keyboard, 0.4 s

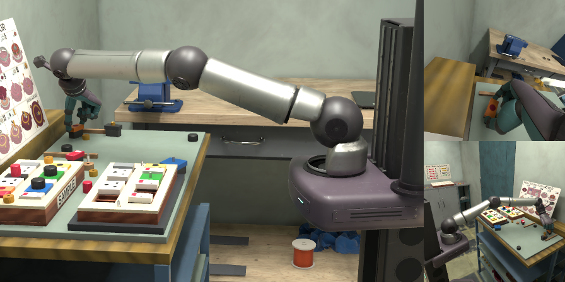R -372 494 1786, -24 96 13, 46 0 89, 24, tips 15 20 124, 15 73 125, 7 43 69, -10 41 61, -21 40 56. Base. Camera 547, 0 29 96, 100 0 0

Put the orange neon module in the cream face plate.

> d11 r50 s35 q8 x15 middle 0 0 -3 ring 0 1 -3 little -1 0 -2
